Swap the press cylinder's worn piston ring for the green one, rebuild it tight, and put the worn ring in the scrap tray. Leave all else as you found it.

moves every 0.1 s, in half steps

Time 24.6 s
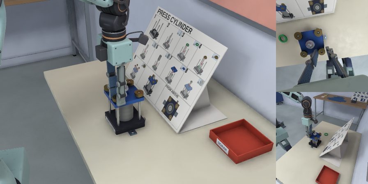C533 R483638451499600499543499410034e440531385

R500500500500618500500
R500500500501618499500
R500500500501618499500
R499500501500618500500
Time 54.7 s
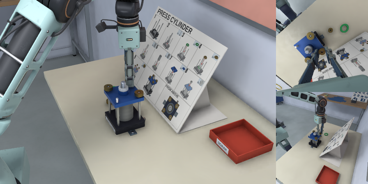C533 R491637475498600500479500598026e465545395

R500496500500430500500
R500492500
hold
R500498500500500500500
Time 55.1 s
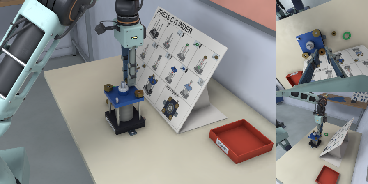C533 R492636475499600500460500591026e467545393

hold
hold
R500484500500506500500
R497468500500512500500
R490454502500518500500
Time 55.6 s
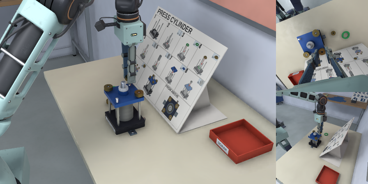C533 R492634475499600500462500593026e466544393

R477448503500524500500
R453454508500528500500
R431468511500528500500
R424494513500526500500
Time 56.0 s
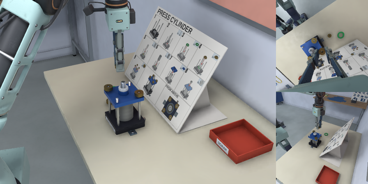C533 R482623477499600500483500598026e458540393

R424520513499526501500
R430550513499528501500
R438572510501528501500
R452586507501526501500
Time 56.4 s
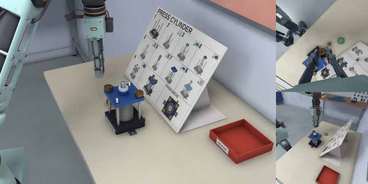C533 R466633479499600499504501600026e453538396

R468592505500526500500
R479596505500526500500
R486594503501528501500
R492580500503528500500
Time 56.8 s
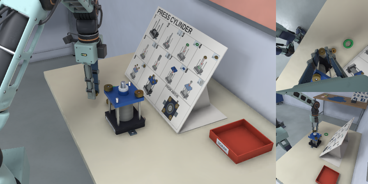C533 R461654480498600499524501597026e456542403

R497564500501526499500
R497546500500526500500
R500532500500524500500
R501520499500514500500
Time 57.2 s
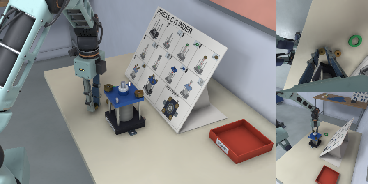C533 R460664480498600499541501591026e457545407

R500512500
R500506500
hold
hold
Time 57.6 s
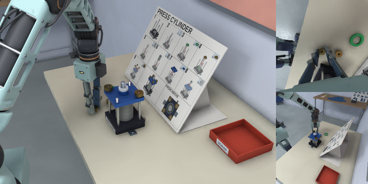C533 R460667480499600500544501590026e457546408

R500502500500500500511
hold
hold
hold
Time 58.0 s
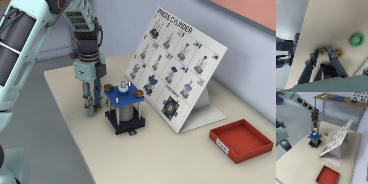C533 R460667480499600500544501590037e457546408

R500492500
R500478500
R500466500500512500500
R500460500500536500500
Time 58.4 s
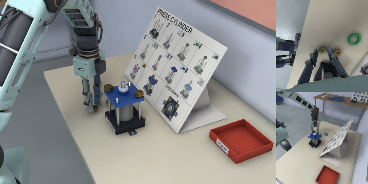C533 R460664480499600500545501589037e456544406

R500458500500562500500
R500458500500580500500
R503458500499590501500
R501458499499592501500
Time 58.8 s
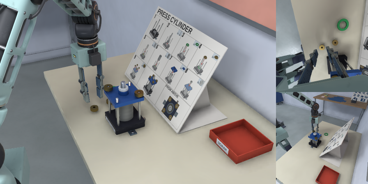C533 R460655479499600500583501556037e449539404

R501458499499592499500
R503458497499594499500
R504460499500592500500
R506460497500592500500
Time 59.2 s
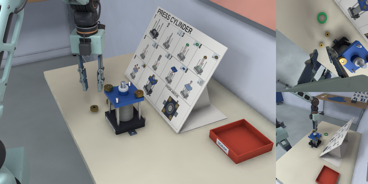C533 R461644479499600500598501481037e442536402

R504458496499594501500
R506458494500594500500
R507460493500592500500
R510460493500594500500
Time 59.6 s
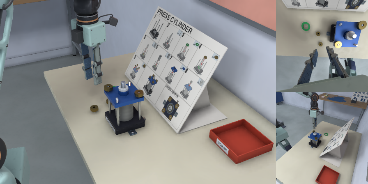C533 R462635478499600500562500421037e437534400

R514462491500594500500
R514464488499594501500
R518466484499592501500
R522472480500594500500
